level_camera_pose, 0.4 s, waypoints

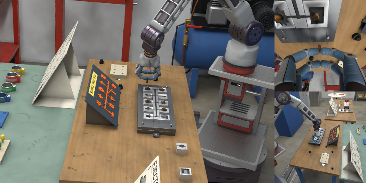R 121 906 1908, 0 93 37, -100 0 1, 2, tips 18 -10 130, 18 8 130, -18 6 129, -18 -6 129. Base. Camera 967, 4 46 89, 100 -8 0
R530727727500593537400500501002t500500500i500500500m500500500r500500500 B500500500

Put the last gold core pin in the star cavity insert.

R530718710496593537400500490000t500503498i500495497m500497498r500503498
